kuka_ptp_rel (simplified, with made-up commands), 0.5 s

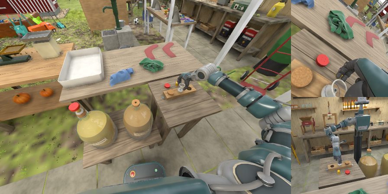R joints 51 67 -57 94 66 -52 17, 587 -340 87, 0 1 -100, 99 15 0, 51, tips 15 14 124, 24 80 125, 6 80 125, -10 40 66, -21 39 60. Torso joints 684. Base. Camera 127 -15 598, 61 -7 -79, -13 -99 0

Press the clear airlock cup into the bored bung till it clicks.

PTP_REL {A1 -0.40, A2 -0.02, A3 -0.09, A4 -0.03, A5 -0.25, A6 0.45, A7 0.13}
GRIP(52.3)
